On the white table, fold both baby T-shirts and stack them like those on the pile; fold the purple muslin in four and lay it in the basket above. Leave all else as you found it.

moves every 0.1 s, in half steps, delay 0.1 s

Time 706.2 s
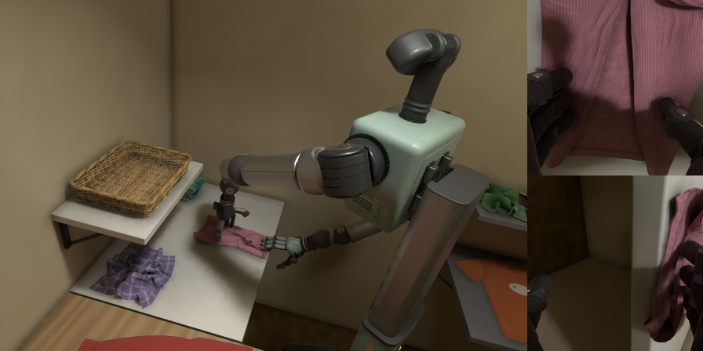C531 R544762522422561513440421511116t500432645i523566647m500566647r477566646e666678511 L491750537495600502475501403076t500548645i523454647m500454646r477454647e505635476

R503502501i500499500 Lr500499500
R507502500500496500500i500498500 L501502497
R510500501500494500500
R508500502500494500500i500498500m500495500 Li500501501
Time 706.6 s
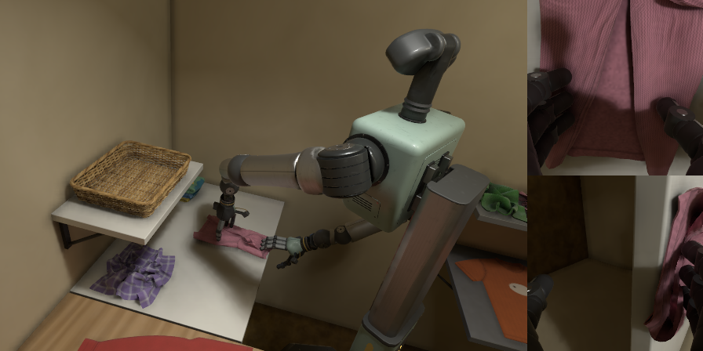C531 R545762522422561512440421509116t500432645i523566647m500566647r477566646e667678512 L491750537495600502475500403076t500548645i523454646m500454646r477454647e505635476

R507502500499494498500i500500499 Lm500500501
R507502500499494498500i500501499
R510500501500494500500
R510500501500496500500m500497501
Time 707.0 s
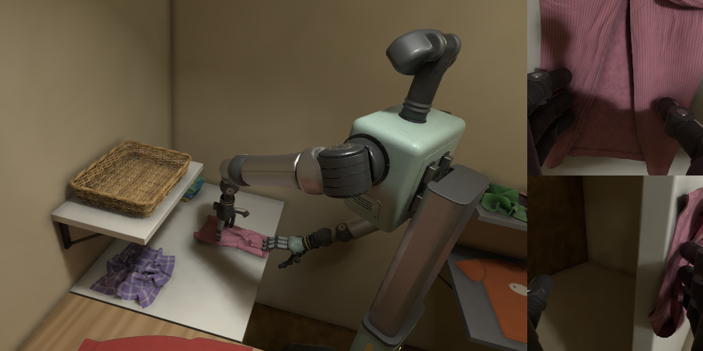C531 R546762522421561508439421507115t500432645i523565647m500565646r477567646e668677515 L491750537495600502475501403076t500548645i523454646m500454647r477454647e505635476

R510502501500496500500i500501500
R507502500500494500500m500498501
R504500500m500498501r500498501
hold
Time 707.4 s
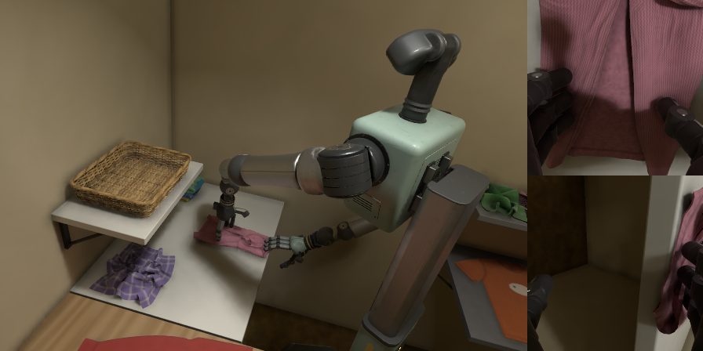C531 R548763523421561505439421504115t500432645i523566646m500565647r477567646e669676517 L491750537495600502475501403076t500548645i523454647m500454647r477454647e505635476

Rm500498501
Rm500499501r500497501
R501496497 Lm500499499
R500486496500504500500m500499500r500496501
R499474494499510498500
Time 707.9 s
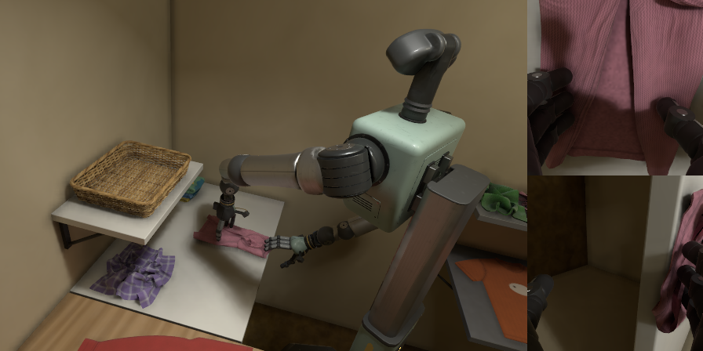C531 R548762523421561505439421504115t500432645i523566646m500565647r477567647e670676517 L491750537495600502475501403076t500548645i523454647m500454647r477454647e505635476

R498466492499512498500m500501499 L502500496
R495466491502512499500r500501499 Li500500501
R482478489502510499500 Lm500500501
R469488490500510500500m500501500
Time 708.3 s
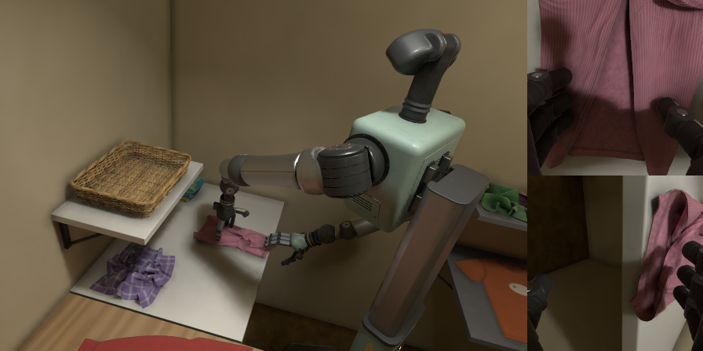C531 R548756521422562512439422509115t500432645i523566646m500565647r477564647e672676514 L491750537495600502475501403076t500548645i523454647m500454646r477454647e505635476

R465494492500510500500
R465494492501510502500r500501500
R467494491501510502500
R470498492500508500500
